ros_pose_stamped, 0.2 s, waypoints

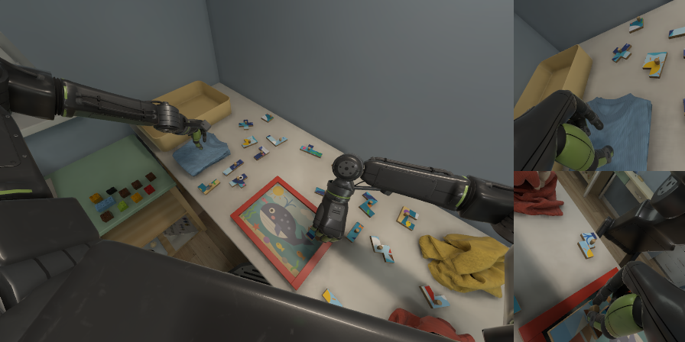R 290 -147 73, -2 0 -100, -100 7 2, 1, tips 15 34 125, 16 57 126, 6 44 71, -10 40 63, -21 40 56. L 523 351 112, 0 0 -100, -100 -9 0, 14, tips 15 -26 124, 15 -67 125, 6 -44 74, -10 -40 66, -22 -39 60. Base. Camera 94 19 605, 57 14 -81, 24 -97 0
right_pose: {position: {x: 0.2905, y: -0.1468, z: 0.0735}, orientation: {x: 0.682, y: -0.732, z: -0.006, w: 0.005}}
right_gripper: {position: 0.0012}
right_thumb: {thumb_x: 0.0152, thumb_y: 0.0343, thumb_z: 0.1246}
right_index: {index_x: 0.0158, index_y: 0.0572, index_z: 0.1259}
right_middle: {middle_x: 0.0062, middle_y: 0.0439, middle_z: 0.0707}
right_ring: {ring_x: -0.0100, ring_y: 0.0403, ring_z: 0.0625}
right_little: {little_x: -0.0215, little_y: 0.0397, little_z: 0.0564}
left_pose: {position: {x: 0.5228, y: 0.3506, z: 0.1117}, orientation: {x: -0.737, y: 0.676, z: 0.000, w: 0.003}}
left_gripper: {position: 0.0141}
left_thumb: {thumb_x: 0.0150, thumb_y: -0.0262, thumb_z: 0.1243}
left_index: {index_x: 0.0150, index_y: -0.0670, index_z: 0.1253}
left_middle: {middle_x: 0.0062, middle_y: -0.0436, middle_z: 0.0744}
left_ring: {ring_x: -0.0102, ring_y: -0.0401, ring_z: 0.0660}
left_little: {little_x: -0.0216, little_y: -0.0389, little_z: 0.0598}
base: {forward: 0.0000, left: 0.0000, turn_left: 0.000}

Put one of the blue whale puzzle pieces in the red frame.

right_pose: {position: {x: 0.2887, y: -0.1478, z: 0.0707}, orientation: {x: 0.691, y: -0.723, z: -0.006, w: 0.006}}
right_gripper: {position: 0.0000}
right_thumb: {thumb_x: 0.0158, thumb_y: 0.0386, thumb_z: 0.1236}
right_index: {index_x: 0.0161, index_y: 0.0534, index_z: 0.1248}
right_middle: {middle_x: 0.0061, middle_y: 0.0437, middle_z: 0.0712}
right_ring: {ring_x: -0.0101, ring_y: 0.0405, ring_z: 0.0632}
right_little: {little_x: -0.0207, little_y: 0.0399, little_z: 0.0570}
left_pose: {position: {x: 0.5230, y: 0.3506, z: 0.1115}, orientation: {x: -0.737, y: 0.676, z: 0.000, w: 0.003}}
left_thumb: {thumb_x: 0.0154, thumb_y: -0.0262, thumb_z: 0.1243}
left_index: {index_x: 0.0148, index_y: -0.0670, index_z: 0.1253}
left_middle: {middle_x: 0.0062, middle_y: -0.0443, middle_z: 0.0741}
left_ring: {ring_x: -0.0102, ring_y: -0.0401, ring_z: 0.0665}
left_little: {little_x: -0.0211, little_y: -0.0389, little_z: 0.0604}
base: {forward: 0.0000, left: 0.0001, turn_left: 0.000}
